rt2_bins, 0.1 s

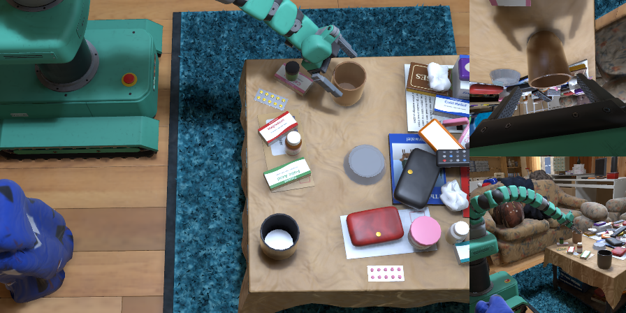R 799 -225 113, 66 -27 -70, 38 93 -1, 110. Camera 564 -1080 1633, -3 38 -92, 100 -1 -3

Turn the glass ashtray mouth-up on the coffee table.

0 128 126 130 127 126 127 0
